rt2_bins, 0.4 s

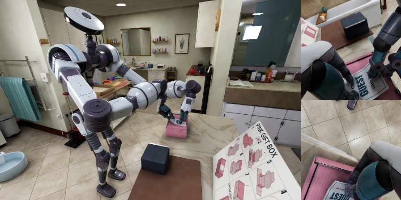R 659 22 101, 74 4 -67, -66 26 -71, 0, tips 22 50 153, 25 65 155, 9 56 78. L 728 23 90, -20 -1 -98, -10 99 1, 9, tips 22 -37 153, 23 -79 155, 9 -54 93. Base. Camera 835 -812 585, -34 86 -38, 93 36 -3

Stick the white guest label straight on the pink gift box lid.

0 130 128 130 128 128 128 255 124 118 131 127 138 131 128 128 128 128 128 128 128 128 128 223 128 129 128 128 128 128 128 128 128 128 128 128
